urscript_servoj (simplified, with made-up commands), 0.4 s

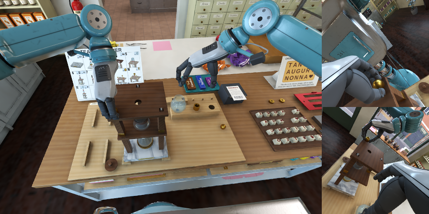R joints 78 49 -63 102 98 -73 -25, 466 -159 1121, 0 0 -100, 26 97 0, 90, tips 15 -7 124, 23 96 127, 7 100 125. L joints 94 24 -88 83 127 -105 -108, 389 108 1106, -4 -2 -100, 99 14 -4, 19, tips 16 -30 124, 24 -64 125, 6 -64 125. Torso joints 389. Base. Camera 118 -7 1439, 63 -6 -78, -10 -100 0
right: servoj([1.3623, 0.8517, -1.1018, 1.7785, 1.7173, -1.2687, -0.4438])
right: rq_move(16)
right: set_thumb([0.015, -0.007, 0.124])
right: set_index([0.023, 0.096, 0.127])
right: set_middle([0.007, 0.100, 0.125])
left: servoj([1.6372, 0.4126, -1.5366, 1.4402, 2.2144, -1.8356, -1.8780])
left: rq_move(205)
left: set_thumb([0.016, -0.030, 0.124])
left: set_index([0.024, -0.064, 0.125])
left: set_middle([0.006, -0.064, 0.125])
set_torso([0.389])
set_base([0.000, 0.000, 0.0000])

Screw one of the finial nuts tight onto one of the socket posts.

right: servoj([1.3617, 0.8518, -1.1016, 1.7796, 1.7169, -1.2674, -0.4431])
right: rq_move(15)
right: set_thumb([0.015, -0.006, 0.124])
right: set_index([0.024, 0.100, 0.125])
left: servoj([1.6623, 0.5020, -1.5712, 1.5124, 2.2576, -1.6749, -1.6892])
left: rq_move(192)
left: set_thumb([0.016, -0.028, 0.124])
left: set_index([0.024, -0.066, 0.125])
left: set_middle([0.006, -0.066, 0.125])
